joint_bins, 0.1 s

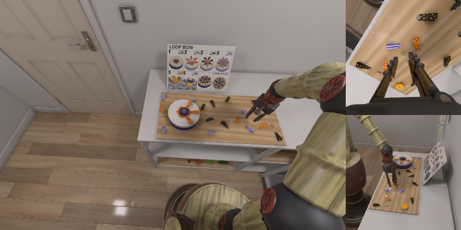R joints 7 17 26 96 0 35 21, 604 -75 89, 9 -1 -100, 47 88 3, 32. Torso joints 174. Base. Camera 41 214 849, 47 17 -86, 34 -94 0

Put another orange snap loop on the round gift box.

134 134 128 123 128 130 126 62 128 128 128 128
